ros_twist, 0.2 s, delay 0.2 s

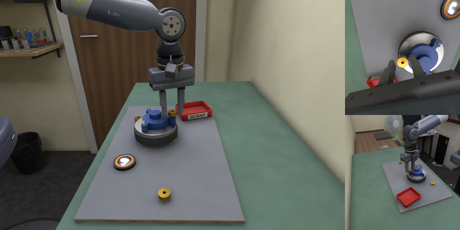R 652 -91 98, 1 0 -100, -100 -2 -1, 36. Camera 496 -613 365, 25 85 -46, 95 -30 -3

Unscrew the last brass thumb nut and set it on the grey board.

twist: {linear: {x: 0.001, y: 0.002, z: 0.000}, angular: {x: -0.01, y: 0.00, z: -2.04}}
gripper: {position: 0.036}
